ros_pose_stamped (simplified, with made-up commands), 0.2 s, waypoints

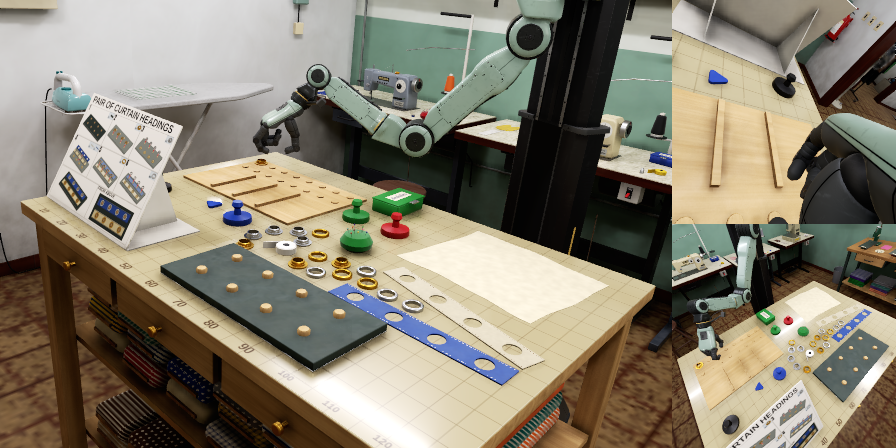R 623 -397 87, 0 1 -100, 97 -26 -1, 27, tips 22 24 129, 22 89 130, 8 53 89, -13 48 80. Base. Camera 1356 1239 595, -47 -80 -37, -87 48 7
pose: {position: {x: 0.6232, y: -0.3967, z: 0.0867}, orientation: {x: -0.794, y: -0.608, z: -0.002, w: 0.006}}
gripper: {position: 0.0274}
thumb: {thumb_x: 0.0221, thumb_y: 0.0241, thumb_z: 0.1285}
index: {index_x: 0.0220, index_y: 0.0887, index_z: 0.1302}
middle: {middle_x: 0.0081, middle_y: 0.0525, middle_z: 0.0892}
ring: {ring_x: -0.0135, ring_y: 0.0483, ring_z: 0.0797}
base: {forward: 0.0000, left: 0.0000, turn_left: 0.000}

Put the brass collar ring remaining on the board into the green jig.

pose: {position: {x: 0.6179, y: -0.4502, z: 0.0869}, orientation: {x: -0.796, y: -0.606, z: -0.001, w: 0.002}}
gripper: {position: 0.0273}
thumb: {thumb_x: 0.0220, thumb_y: 0.0242, thumb_z: 0.1291}
index: {index_x: 0.0217, index_y: 0.0888, index_z: 0.1303}
middle: {middle_x: 0.0081, middle_y: 0.0525, middle_z: 0.0893}
ring: {ring_x: -0.0135, ring_y: 0.0483, ring_z: 0.0800}
base: {forward: -0.0002, left: 0.0000, turn_left: 0.000}
